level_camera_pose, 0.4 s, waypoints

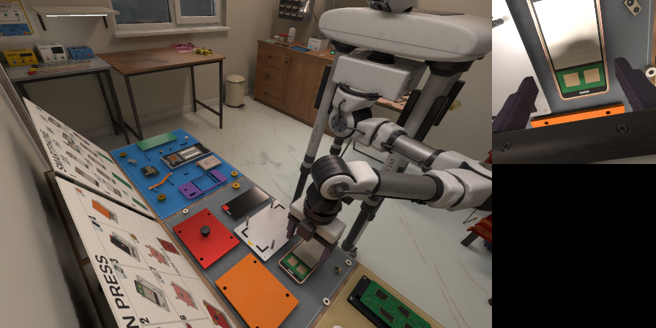R 178 493 322, 1 100 0, 68 -1 -73, 84. Base. Camera 556, 4 61 79, 100 -7 0
R545623331501600500568499427084 B500500500

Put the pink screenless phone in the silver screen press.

R546633330500600500568500426086
